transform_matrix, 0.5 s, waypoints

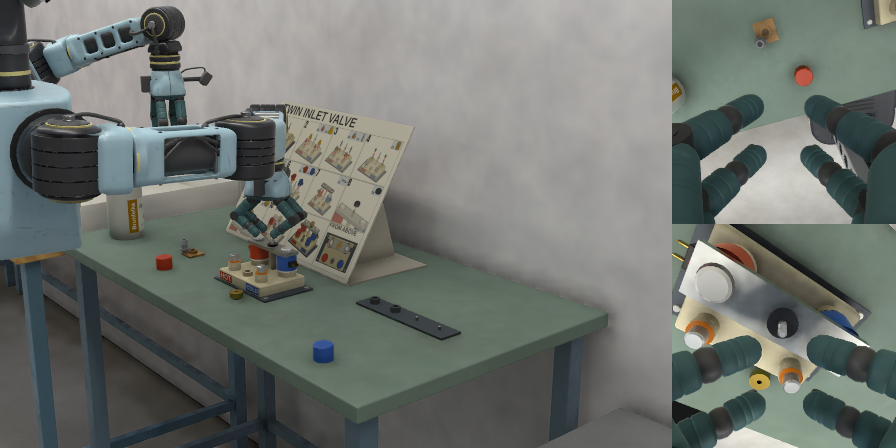R 502 53 864, -4 -4 -100, 65 -76 0, 22, tips 19 -19 109, 19 19 109, -19 19 109, -19 -19 109. L 401 284 1033, 0 0 -100, -17 -99 0, 24, tips 19 20 131, 19 -20 131, -19 -19 131, -19 19 131. Base. Camera -226 -1439 1354, 49 83 -27, 86 -51 -1
right matrix: 0.756 0.654 -0.038 0.502 0.653 -0.757 -0.036 0.053 -0.052 0.002 -0.999 0.864; gripper: 0.022; thumb: 0.019 -0.019 0.109; index: 0.019 0.019 0.109; middle: -0.019 0.019 0.109; ring: -0.019 -0.019 0.109
left matrix: 0.985 -0.171 0.002 0.401 -0.171 -0.985 -0.002 0.284 0.002 0.002 -1.000 1.033; gripper: 0.024; thumb: 0.019 0.020 0.131; index: 0.019 -0.020 0.131; middle: -0.019 -0.019 0.131; ring: -0.019 0.019 0.131
base: 0.000 0.000 0.000

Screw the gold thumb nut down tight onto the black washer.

right matrix: 0.755 0.654 -0.040 0.502 0.653 -0.757 -0.037 0.053 -0.054 0.001 -0.999 0.871; middle: -0.019 0.018 0.109
left matrix: 0.985 -0.170 -0.004 0.402 -0.170 -0.985 0.004 0.284 -0.005 -0.004 -1.000 1.033; thumb: 0.019 0.020 0.132; index: 0.019 -0.019 0.131
